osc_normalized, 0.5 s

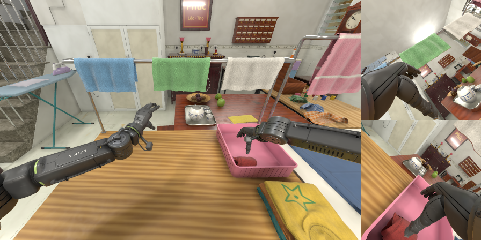R 594 -285 922, 14 0 -99, 99 5 14, 81, tips 13 -8 104, 17 86 105, 3 87 105, -10 87 102, -23 83 88. L 641 110 1031, 81 -30 -50, -47 17 -87, 81, tips 12 11 103, 18 -89 104, 3 -89 105, -11 -90 102, -24 -88 86. Base. Head 0 32. Camera 144 0 1329, 85 0 -53, 0 -100 0

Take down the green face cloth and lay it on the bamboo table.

[0.007, 0.080, 0.050, 0.015, -0.119, 0.021, -0.42, -0.002, 0.090, -0.003, 0.001, -0.069, -0.001, 0.000, -0.085, 0.000, 0.000, -0.083, 0.000, 0.003, -0.085, 0.031, 0.016, -0.005, 0.020, -0.021, -0.055, 0.000, -0.48, 0.000, -0.099, 0.007, 0.000, 0.081, 0.005, 0.000, 0.082, 0.000, 0.000, 0.076, 0.000, -0.002, 0.054, 0.022, 0.000, 0.000, 0.000, 0.000, 0.000]
